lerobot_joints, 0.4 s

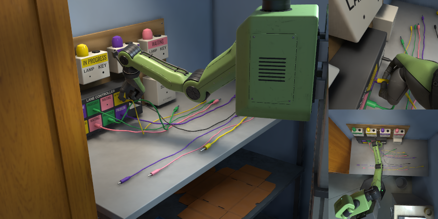R joints 44 22 68 -100 112, 643 -394 924, 49 22 -84, -38 -82 -44, 0, tips 16 36 106, 18 56 108, 7 45 63, -10 43 56. Torso joints 708. Base. Camera -32 936 1455, 33 -87 -36, -94 -34 -6
{"j1.pos": 43.8, "j2.pos": 21.7, "j3.pos": 67.9, "j4.pos": -100.1, "j5.pos": 112.3, "grip.pos": 0, "thumb_x.pos": 15.7, "thumb_y.pos": 36.2, "thumb_z.pos": 105.7, "index_x.pos": 18.5, "index_y.pos": 55.9, "index_z.pos": 108.5, "middle_x.pos": 6.8, "middle_y.pos": 44.6, "middle_z.pos": 62.9, "ring_x.pos": -10.2, "ring_y.pos": 43.1, "ring_z.pos": 55.8, "t1.pos": 708.4, "forward.pos": 0.0, "left.pos": 0.0, "turn_left.pos": 0.0}

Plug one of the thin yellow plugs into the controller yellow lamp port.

{"j1.pos": 43.2, "j2.pos": 21.8, "j3.pos": 68.7, "j4.pos": -100.4, "j5.pos": 112.4, "grip.pos": 0, "thumb_x.pos": 21.7, "thumb_y.pos": 56.2, "thumb_z.pos": 93.8, "index_x.pos": 23.5, "index_y.pos": 35.9, "index_z.pos": 93.5, "middle_x.pos": 6.8, "middle_y.pos": 44.6, "middle_z.pos": 62.8, "ring_x.pos": -10.3, "ring_y.pos": 43.2, "ring_z.pos": 56.6, "t1.pos": 708.4, "forward.pos": 0.1, "left.pos": 0.0, "turn_left.pos": 0.0}
